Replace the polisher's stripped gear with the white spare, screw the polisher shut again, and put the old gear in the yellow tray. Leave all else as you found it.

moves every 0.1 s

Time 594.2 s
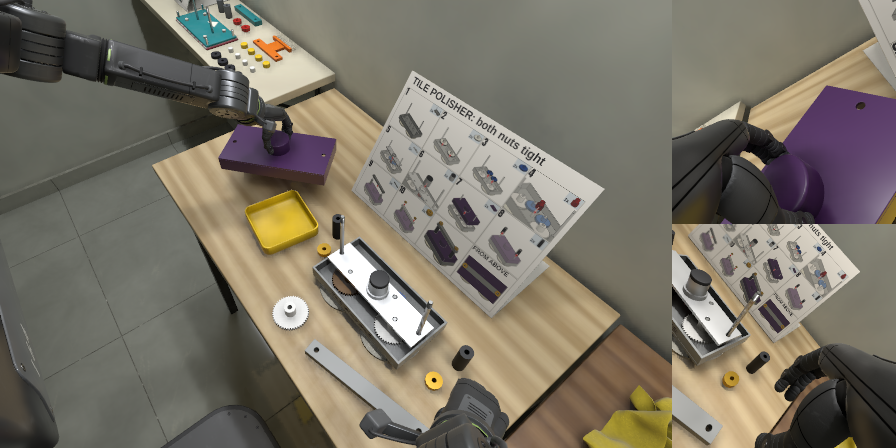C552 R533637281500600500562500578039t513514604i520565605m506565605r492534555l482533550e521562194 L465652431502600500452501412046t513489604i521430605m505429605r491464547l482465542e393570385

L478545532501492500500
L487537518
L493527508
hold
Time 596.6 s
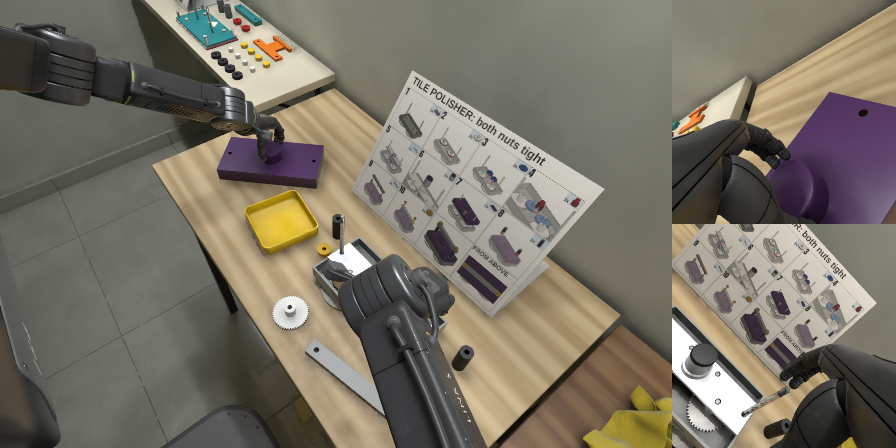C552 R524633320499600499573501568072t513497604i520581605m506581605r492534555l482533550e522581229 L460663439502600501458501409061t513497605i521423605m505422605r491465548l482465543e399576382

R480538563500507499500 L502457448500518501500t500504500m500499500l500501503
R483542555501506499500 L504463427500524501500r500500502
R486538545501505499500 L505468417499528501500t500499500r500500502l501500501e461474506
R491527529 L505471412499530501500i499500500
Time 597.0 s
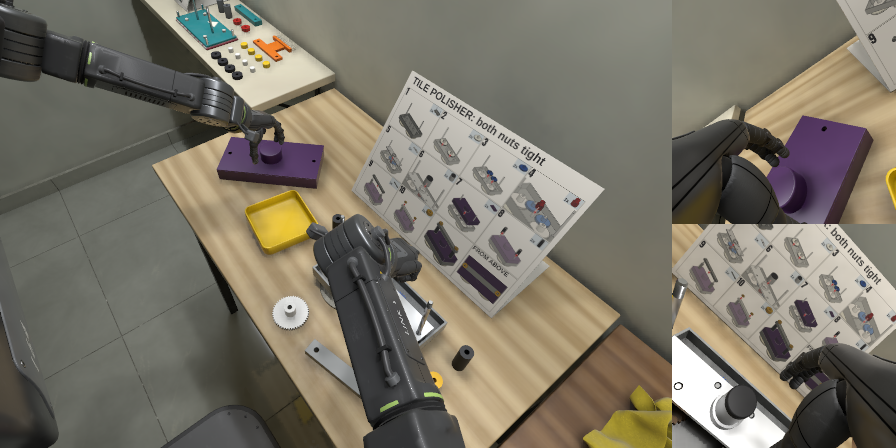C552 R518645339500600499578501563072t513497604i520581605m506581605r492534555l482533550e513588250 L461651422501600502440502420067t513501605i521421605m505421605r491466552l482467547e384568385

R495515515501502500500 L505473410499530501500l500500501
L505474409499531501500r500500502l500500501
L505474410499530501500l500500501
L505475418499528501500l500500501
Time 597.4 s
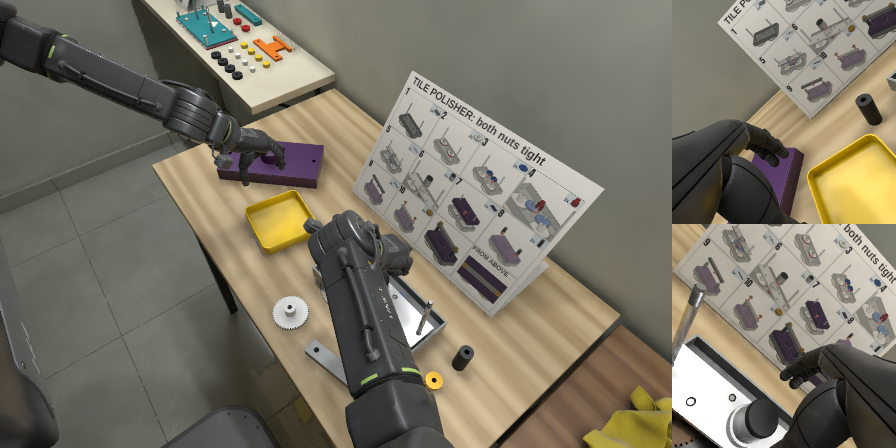C552 R517649343500600499579501562072t513497604i520581605m506581605r492534555l482533550e510589254 L463643394501600502418501443067t513500605i520421605m505421605r491466554l482467548e377562386

L504479428499525501500r500500501l500500501
L503486450
L501492472499510500500l501500501
hold
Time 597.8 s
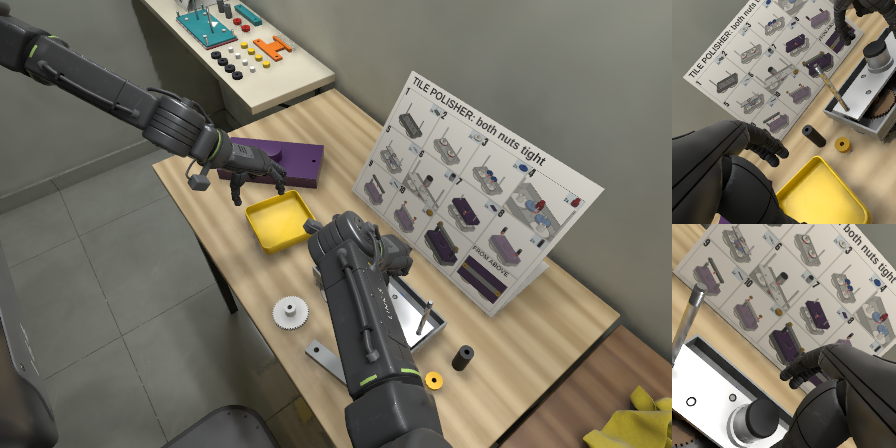C552 R517649343500600500579501562072t513497604i520581605m506581605r492534555l482533550e510590255 L463637377500600501408501462067t513500605i520421605m505421605r491466555l482467549e376562386

L500498495499502500500
L500499497
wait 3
R500499498
L499499498
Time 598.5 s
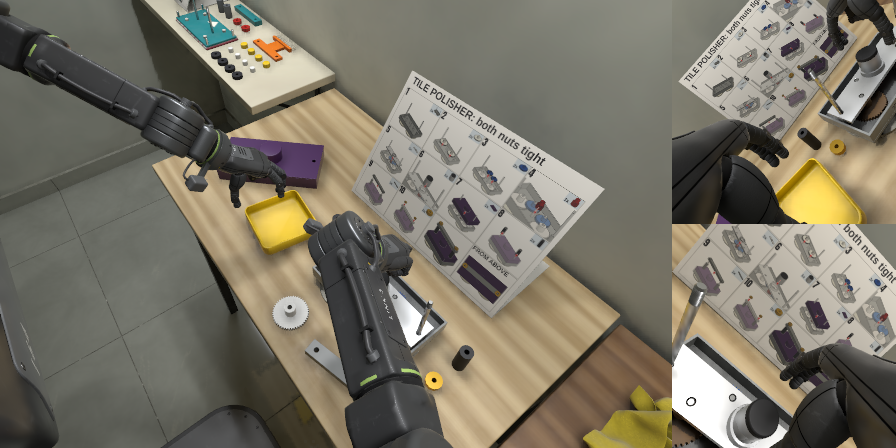C552 R517649343500600500579501562072t513497604i520581605m506581605r492534555l482533550e510590254 L463637376500600500407500463067t513500605i520421605m505421605r491466555l482467550e376561386

hold
hold
L500499498
R500500498
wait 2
R500519499
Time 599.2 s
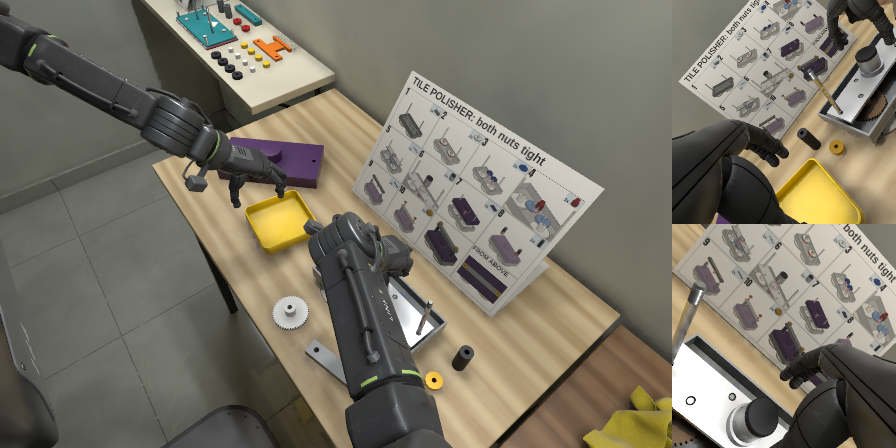C552 R517650343500600500579501562072t513497604i520581605m506581605r492534555l482533550e510590254 L463637376500600500407500463067t513500605i520421605m505421605r491466555l482467550e376561386

R500538500501500499500
R499549500e481508513
R499545500
R499531499
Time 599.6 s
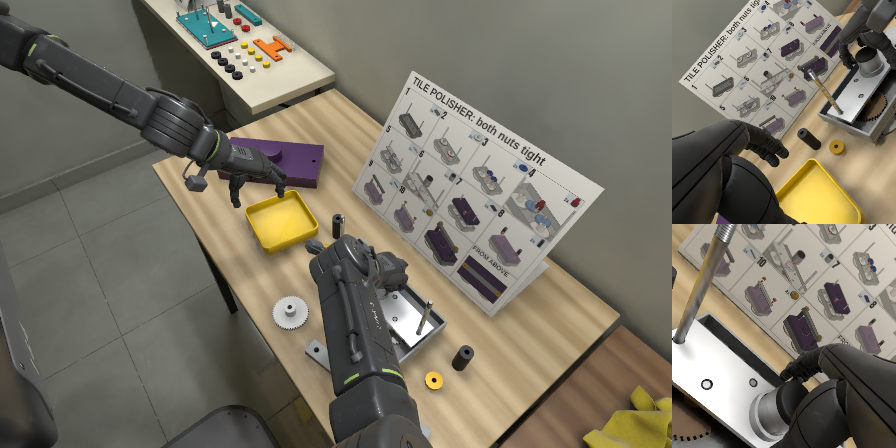C552 R517663343500600500579500561072t513497604i520581605m506581605r492534555l482533550e505592257 L463637376500600500407500463067t513500605i520421605m505421605r491466555l482467550e376561386

hold
hold
hold
hold
hold
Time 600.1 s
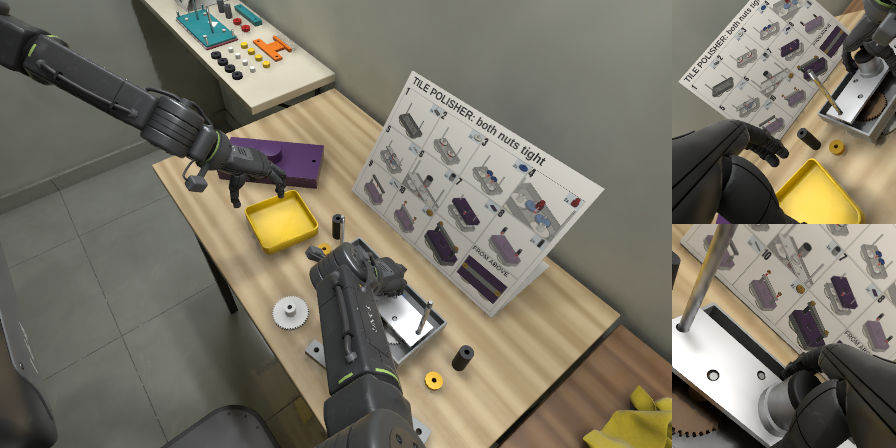C552 R517666343500600500579499562072t513497604i520581605m506581605r492534555l482533550e503592258 L463637376500600500407500463067t513500605i520421605m505421605r491466555l482467550e376561386

Rt500505500i500495500m500495500
hold
Rt500505500i500495500m500495500
Rt500505500i500495500m500495500
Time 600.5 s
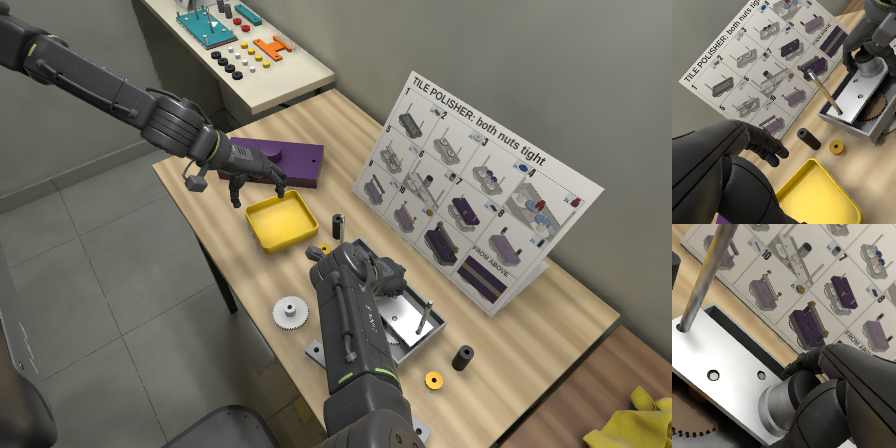C552 R517666343500600500579499562061t513502604i520576605m506576605r492534555l482533550e503592258 L463637376500600500407500463067t513500605i520421605m505421605r491466555l482467550e376561386

Rt500505500i500495500m500495500
Rt500505500i500495500m500495500
Rt500505500i500500501m499500500
Rt500505500i500501500m500501500
Rt500510500i500494500m500495500r500500499
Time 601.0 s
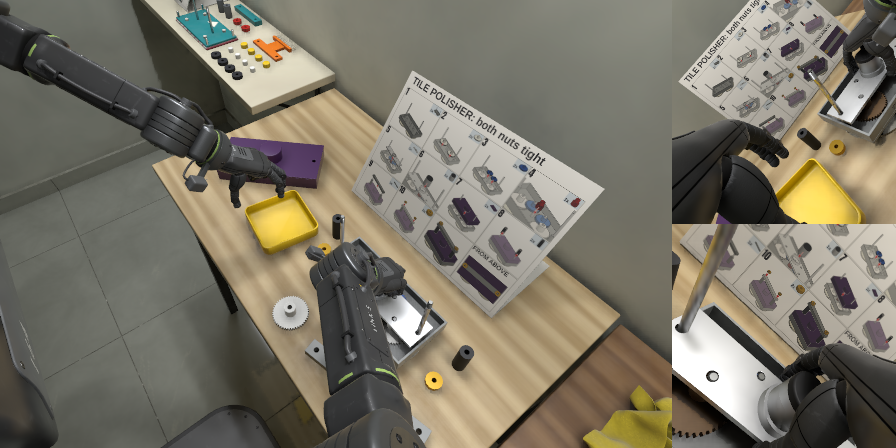C552 R517666343500600500579499562054t513507604i520574606m505574605r492534555l482533550e503592258 L463637376500600500407500463067t513500605i520421605m505421605r491466555l482467550e376561386

Rt501521498i499487499m500488498r500500497l501500498
R500492499t502530494i499482498m500483497
R500481499
R500466499t502530493i499483498m499484497r500500498l500500498
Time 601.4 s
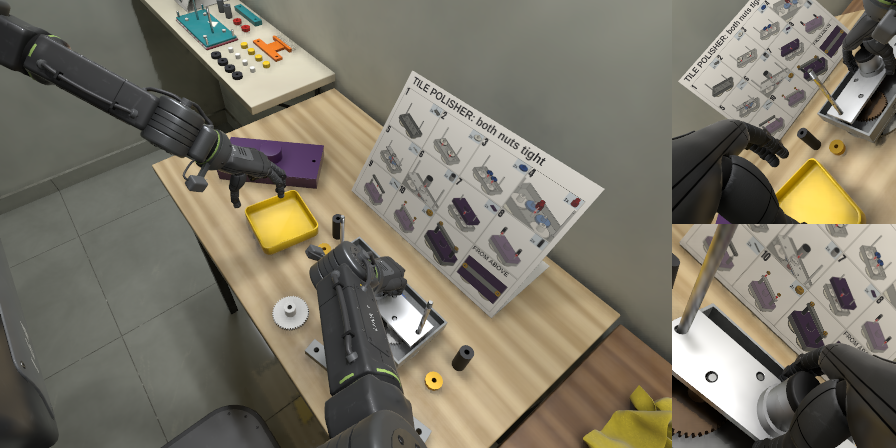C552 R517665343500600500579500562050t513509605i520571605m506572605r492534553l482533548e504592258 L464637376500600500407500463067t513500605i520421605m505421605r491466555l482467550e376561386

R500452499t502531493r500500498
R499443499r500500498l500500498e522488491
R500438499
R499437498r500500498l500501498
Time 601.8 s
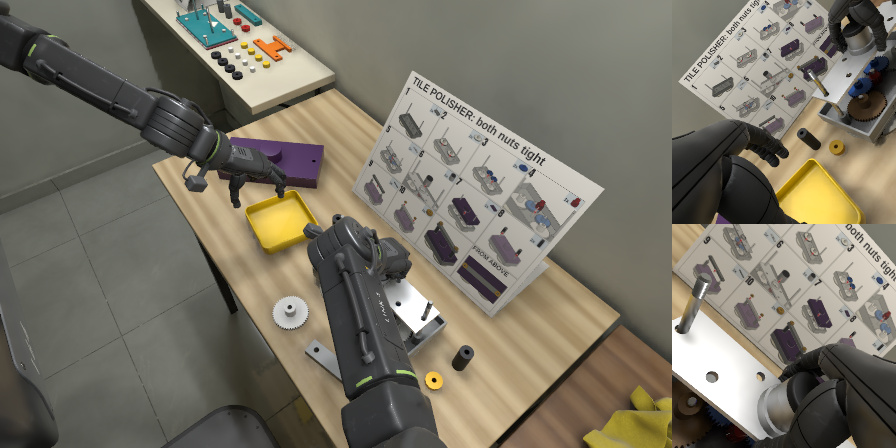C552 R517649343501600501579499561050t513509605i520571605m505572605r492534551l482533546e510589254 L463637376500600500407500463067t513500605i520421605m505421605r491466555l482467550e376561386

R500440498
R499452498
Rr500501498l500501498
R499485498
